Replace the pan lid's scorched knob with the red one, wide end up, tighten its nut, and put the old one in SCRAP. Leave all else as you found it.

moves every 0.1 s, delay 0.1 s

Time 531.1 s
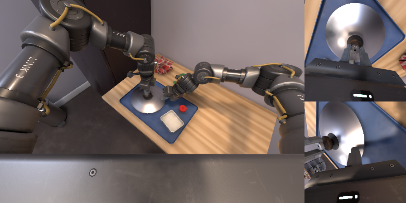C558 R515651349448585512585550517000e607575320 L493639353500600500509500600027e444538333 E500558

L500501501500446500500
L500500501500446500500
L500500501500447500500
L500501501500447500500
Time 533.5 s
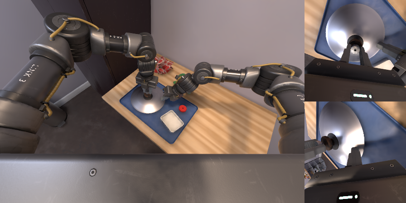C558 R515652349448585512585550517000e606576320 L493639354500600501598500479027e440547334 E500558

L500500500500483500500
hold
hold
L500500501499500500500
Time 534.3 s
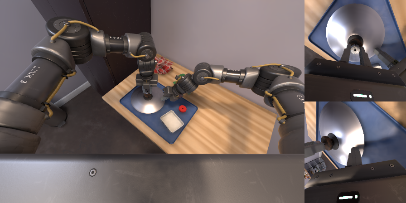C558 R515652349448585512585550517000e606575320 L492637353500600500600500495027e440548334 E500558

R501494499 L488479506e488480500
R500481499500500498540 L475479510e479473499
R493469502499500494540 L461484514e470477498
R487466502497500488540 L451492517e464487497
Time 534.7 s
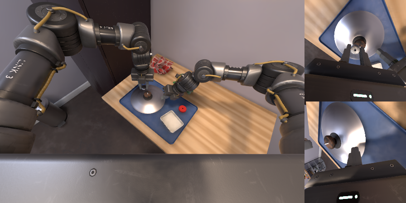C558 R514645348451586511587547517002e604570322 L482630357500600500600500495027e431539333 E500558

R481475503496499483540 L447498519e462494496
R480485504496500481540 L447499520e464496495
R480490504495500481535 L448498520e466496494
R481491503495500481500 L452498518e471498494
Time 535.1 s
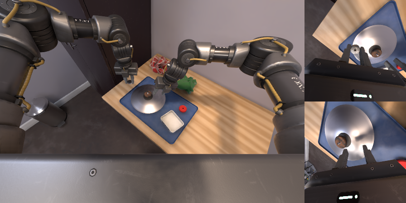C558 R507637350474596505596525515060e582556332 L461628365500600500600500494027e417536331 E500558

R479490503496500481500e426468508 L461498514e476497494
R476491504497500482500e423466500 L472499509
R474495505498500488500e434472495 L484499505
R476500505499500494500e452485493
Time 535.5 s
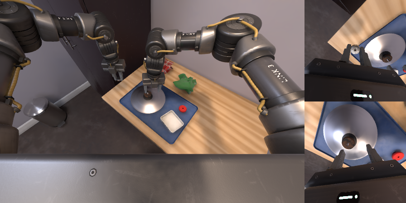C558 R497634352498600500599502514066e552544333 L448628370500600500600500495027e409535329 E500558

R487502503e475495495
R497501501500500500500 L503500500
hold
R500500500500500500500
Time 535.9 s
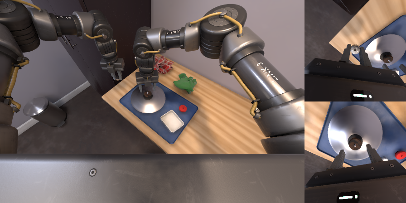C558 R493633353499600500599501514066e545542331 L448627370500600500600500494027e409535329 E500558

hold
hold
R500507501
R501514502
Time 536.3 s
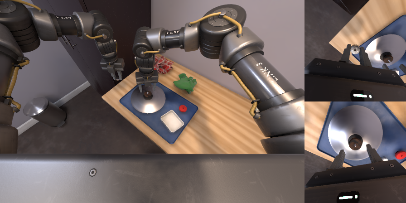C558 R493634353500600500599500514066e546542332 L448627370500600500600500494027e409535329 E500558

R500519501
R500521501
R500519500
R500515500
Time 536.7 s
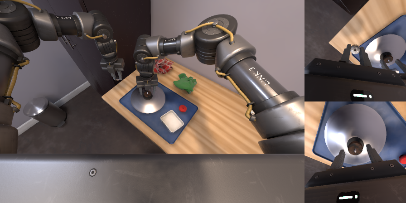C558 R493643353500600499599500514066e544548331 L448627370500600500600500494027e409535329 E500558

R500508500501500500500
hold
hold
R500500500500500500460
R500500500500500500460
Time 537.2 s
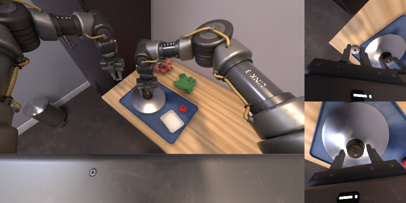C558 R492645353500600500599500514066e544550331 L448627370500600500600500495027e409535329 E500558

R500500500500500500460
R501499500500500500460
R500499500500500500460
R500500500500500500490
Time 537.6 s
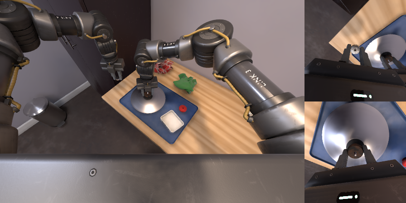C558 R493645353500600500599500514045e544550331 L448627370500600500600500494027e409535329 E500558

R500498499500500500490
R500490499500500500490
R500480500
R500472500
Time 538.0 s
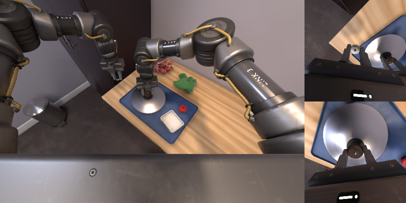C558 R492641353500600500599500514045e544547331 L448628370500600500600500494027e409535329 E500558

R502469497500501500500
R513475485500504499500e518474502
R523484471500506500500e529478503
R531494463499508500500e538490504
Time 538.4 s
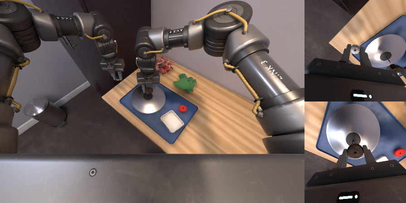C558 R498631347500600501600500509045e552538332 L448628370500600500600500494027e409536329 E500558

R535501459499510500500e538500503
R535503459499510500500e534496501
R533504458499510500500e527491499
R533503458499510500500
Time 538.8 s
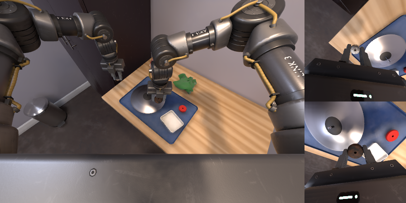C558 R511632330500600501600500495045e566536333 L448628370500600500600500494027e409535329 E500558

R534505458499510500500
R533511460499509499500
R529518465500508499500
R519522477500505500500
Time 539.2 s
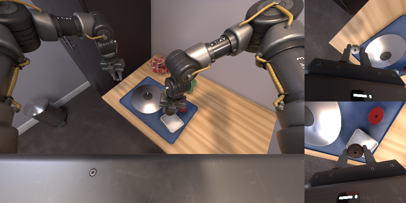C558 R525636314500600501598500481045e575539333 L448628370500600500600500494027e409535329 E500558

R508521489499502500500
R502514496
hold
R500500500
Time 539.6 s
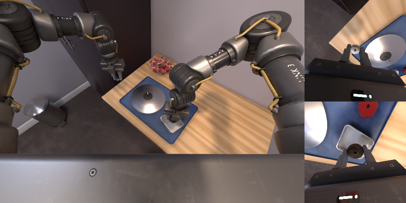C558 R527642311500600500598500480045e576545333 L448628370500600500600500494027e409535329 E500558

hold
R500501500
R500509500
R500517500501500500500
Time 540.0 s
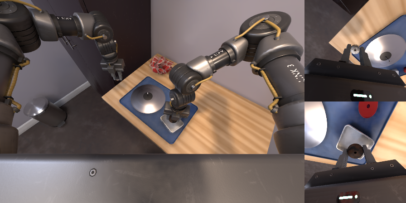C558 R527644311500600500598500480045e576547333 L448628370500600500600500495027e409535329 E500558

R501521501e498516500
R501519500500500500511e500515500
R500512500e499508500
Re500504500
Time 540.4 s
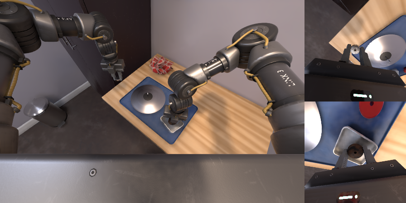C558 R527651311500600500598500480056e576553333 L448628370500600500600500494027e409536329 E500558

hold
R500498500
R500487500
R502477502501500500510
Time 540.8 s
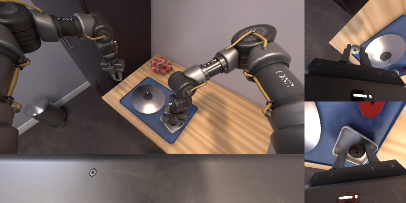C558 R527650311500600500598500480056e576552333 L448629370500600500600500494027e409536329 E500558

R512473511
R523477523
R533487533
R536498536
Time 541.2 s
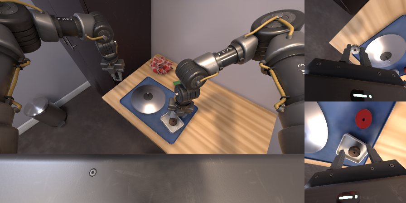C558 R536640320500600501598500480066e588543331 L448629370500600500600500494027e409536329 E500558

R532503531
R522502522e523498492
R510501511500500500500e511498496
R503500504e502497499
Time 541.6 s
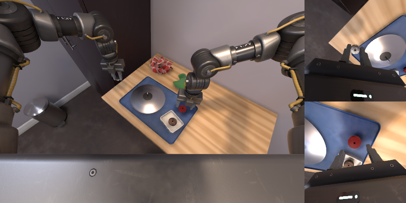C558 R545640330500600500598500480066e598542327 L448628370500600500600500494027e409535329 E500558

Re500499500
hold
hold
R499505502
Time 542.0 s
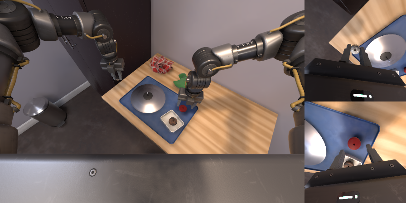C558 R546640330500600501598500480066e598541327 L448627370500600500600500495027e409535329 E500558

R499513503
R499519503
R499520502
R499519501
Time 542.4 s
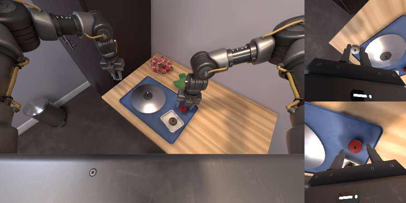C558 R545647331500600500598500480066e597547328 L448627370500600500600500494027e409535329 E500558

R500515500
R500508500
hold
hold
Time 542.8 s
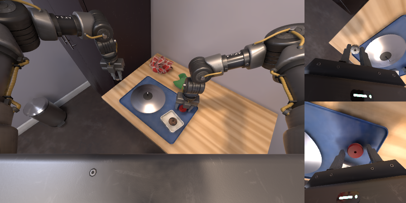C558 R545651331500600501598500480066e597550328 L448627370500600500600500495027e409535329 E500558

R500500500499500500460
R500500500499500500460
R500500500500500500460
R500499500500500500460
R500499500500501500490
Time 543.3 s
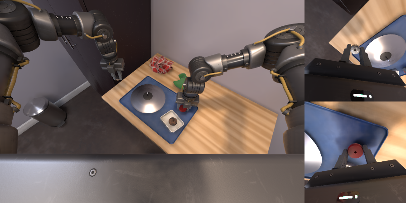C558 R545651331500600500598500480045e597550328 L448627370500600500600500494027e409535329 E500558

R500499500500501500490
R500498499500500500490
R500488499
R499476501e500478500
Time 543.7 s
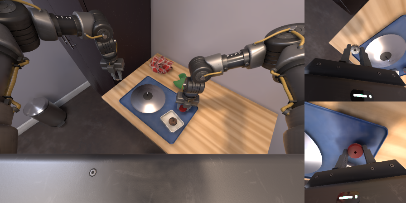C558 R545649331500600500598500479045e597549328 L448627370500600500600500494027e409535329 E500558

R492464503
R482458507
R468469513
R455481519
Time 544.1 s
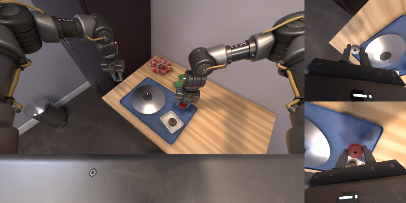C558 R540638334500600500598500479045e591539330 L448629370500600500600500494027e409536330 E500558

R448492521
R447495522
R448496522e449499505
R449496521e449499502
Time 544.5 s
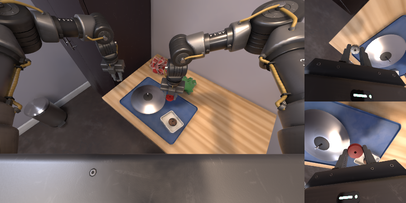C558 R519634342500600499598499479045e570538333 L448629370500600500600500495027e409536329 E500558

R450496521e449501499
R450498521e447502496
R460503516
R472505512
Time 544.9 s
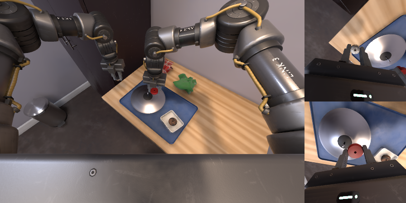C558 R498632351500600499598500479045e548538332 L448628370500600500600500495027e409535329 E500558

R487505506
hold
hold
hold
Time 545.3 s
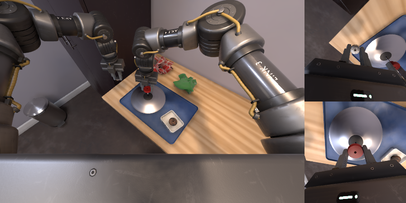C558 R492633354500600500598500479045e544540331 L448628370500600500600500494027e409535329 E500558

R500502500
R500505500501500500500
R500506500
R501505500
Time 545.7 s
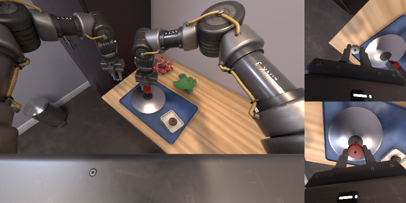C558 R493635353500600500598500479045e544541331 L448628370500600500600500494027e409535329 E500558

R501505500
R500505500
hold
hold
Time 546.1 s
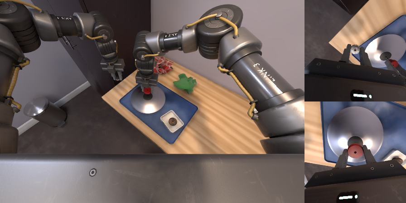C558 R493637354500600500598500479045e544542331 L448628370500600500600500495027e409535329 E500558

hold
R500508500
R500516500
R500520500
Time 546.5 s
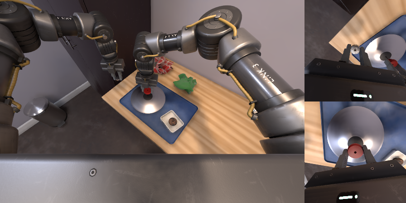C558 R492639354500600500598500479045e543545331 L448628370500600500600500494027e409535329 E500558

R501518501500500500516
R500511500
hold
R500501500
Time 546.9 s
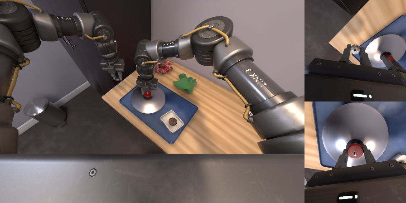C558 R493645354500600500598500479056e543548331 L448628370500600500600500494027e409535329 E500558

R500499500
R500490500
R501481499500500501460 L502500499
R509476497501500506460 L512500495
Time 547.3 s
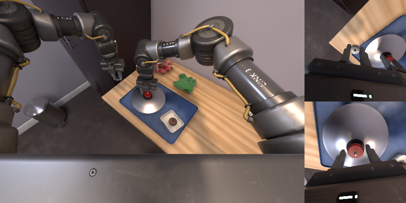C558 R493643354500600500598500479061e544546331 L448628370500600500600500495027e409535329 E500558

R518479496503500512460 L525502490500501500500
R527492495504500518460 L540503485500502500500
R532506493504500522467 L550504482500503501500
R533513491505500523500 L554505480500503500500
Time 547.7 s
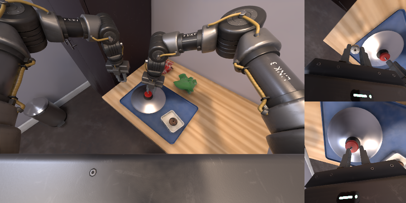C558 R501637352481598505596520480014e573546333 L460629366500600500600500493027e418537331 E500558

R532516491505500522500e584531483 L554506479500503500500e538505506
R526519492504500519500e567531479 L552506480e541503504
R519522494503500514500 L549507480500502500500
R511523496502500508500 L539510484500502499500
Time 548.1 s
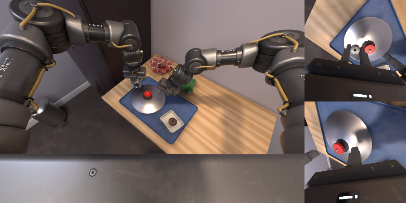C558 R512644349453588511586548482000e601559326 L482632357499600500599501489027e434539333 E500558

R504521499 L526512490
R500516501 L512508496
R498511500500500500500
L499500500
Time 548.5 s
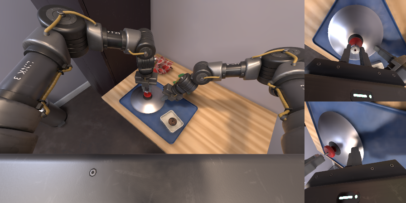C558 R515652348449585512583552483000e604564324 L492636353500600500599500488027e440543333 E500558

hold
hold
hold
hold
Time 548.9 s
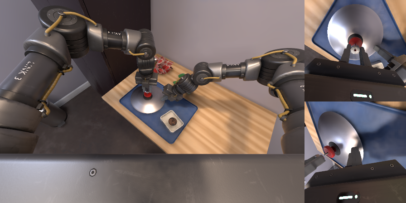C558 R514652348449585512583553483000e604565324 L492636353500600500599500488027e440543334 E500558

hold
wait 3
L500501502
L500503502
L500505501
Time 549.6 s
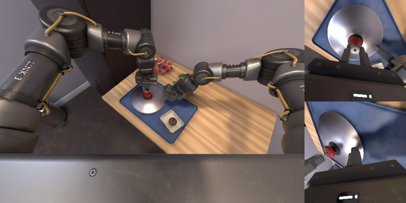C558 R515652349449585513583553483000e604565324 L492636354500600500599500488027e440543334 E500558

L500505501
L500505501
L499506501
hold
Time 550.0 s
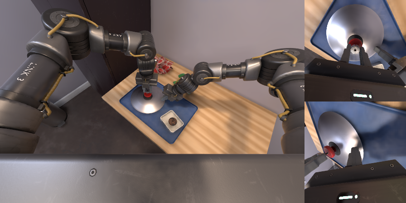C558 R515652349449585513583553483000e604565324 L492638354500600500599500488027e440545334 E500558

hold
hold
L499502501500512500500
L499503501500525500500
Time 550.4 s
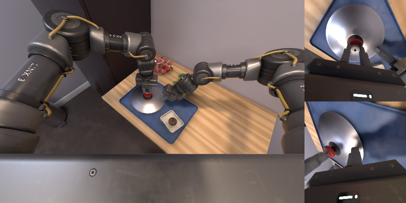C558 R515652349449585513583553483000e604565324 L492639354500600500598500481027e440545334 E500558

L499503501500539501500e507490499
L500503501500549501500
L499502501500555500500e509485498
L499502501500557500500
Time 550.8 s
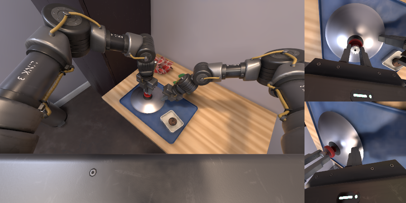C558 R514652349449585513583553483000e604565324 L492640354500600500566500424027e443540334 E500558

L499502501500556501500
L499502502501556501500
L499502502501557500500
L499502502500557500500e506492498
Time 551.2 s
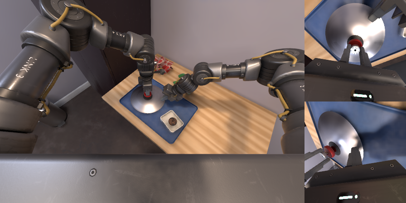C558 R514652349449585513583553483000e604565324 L492640354500600500489500401027e445535333 E500558

L499502502501557500500e501500500
L499502502501556500500
L499502502500557500500e501500500
L499502502501556500500e497504501
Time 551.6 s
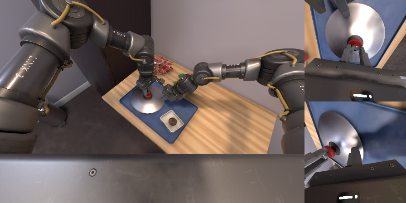C558 R514652349448585513583553483000e604565324 L492640354500600500419500441027e446534332 E500558

L499502502501556500500
L500502502500557500500e501501500
L500502502500557500500e500501500
L500502502500557500500e500501500
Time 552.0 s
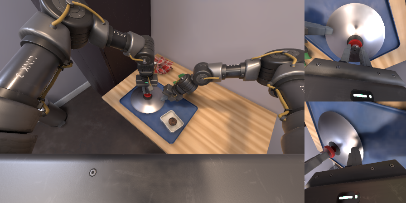C558 R514652349449585513583553483000e604565324 L492640354500600500402500518027e446534332 E500558

L500502502500557500500e500501500
L500502502500557500500e499501500
L500502502500556500500e501500500
L500502502500556500500e501500500
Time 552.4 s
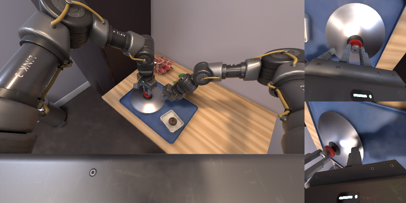C558 R515651349449585513583553483000e604565324 L492640354500600500447500585027e446534332 E500558

L500502502500556500500e499504501
L500502502500557500500
L500502502500557500500e501501500
L500502502500557500500
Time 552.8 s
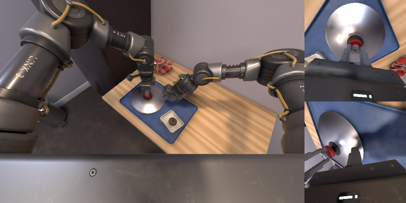C558 R514652349449585513583553483000e604565324 L492640354500600500526500596027e446534332 E500558

L500502502500556500500e501501500
L500502501500555500500
L500502501500545500500
L500502501500533500500
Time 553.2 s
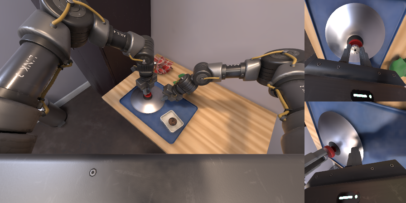C558 R514652349449585513583553483000e604565324 L492640354500600500585500552027e448532332 E500558

L500502501500518500500
hold
L500502501500501500500
hold
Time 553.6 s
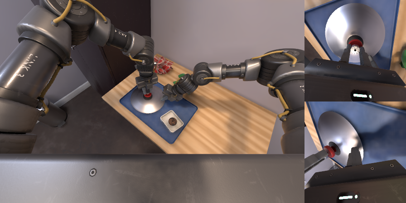C558 R514652349449585513583553483000e604565324 L492640354500600500593500538027e448531331 E500558

hold
L500500501500500500500
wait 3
R499507500 L500501501500488500510
R499509500 L500502501500475500508
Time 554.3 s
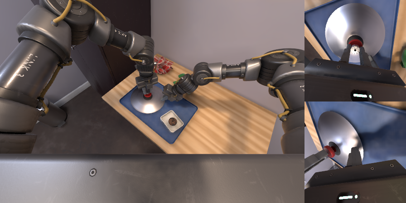C558 R514652349449585513583553483000e604565324 L492640354500600500592500539027e448531331 E500558

L500502501500461500500
L499502501499452500500
L499501502500447500500
L500501501500446500500
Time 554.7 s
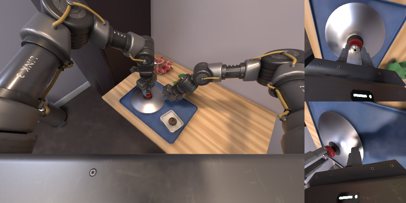C558 R514652349448585513583553483000e604565324 L492640354500600500554500584035e445537333 E500558

L500501501500445500500
L500501501500445500500
L500501501500445500500
L500501502500445500500
